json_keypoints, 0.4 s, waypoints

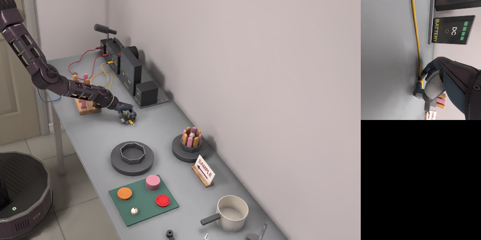R 313 -639 3, -18 -70 -69, 97 -25 0, 4, tips 15 26 90, 15 49 92, 5 36 62, -9 34 56, -18 33 50. Base. Camera -885 -1508 1295, 68 35 -64, 54 -84 11
{"arm": {"points": [334.6, -555.6, 85.9, 301.2, -636.4, 2.8, 324.6, -642.4, 2.8], "thumb": [14.6, 25.8, 90.3], "index": [15.4, 48.8, 91.7], "middle": [5.3, 36.2, 62.3], "ring": [-8.5, 34.0, 55.8], "little": [-17.9, 33.2, 50.3]}, "base": [0.0, 0.0, 0.000]}

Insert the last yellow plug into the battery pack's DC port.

{"arm": {"points": [333.2, -553.8, 106.1, 302.2, -635.8, 23.6, 321.7, -640.5, 23.3], "thumb": [14.9, 30.9, 88.4], "index": [16.4, 43.8, 88.7], "middle": [5.4, 36.3, 57.1], "ring": [-8.5, 34.0, 51.7], "little": [-17.1, 33.2, 46.8]}, "base": [0.1, -0.1, 0.000]}
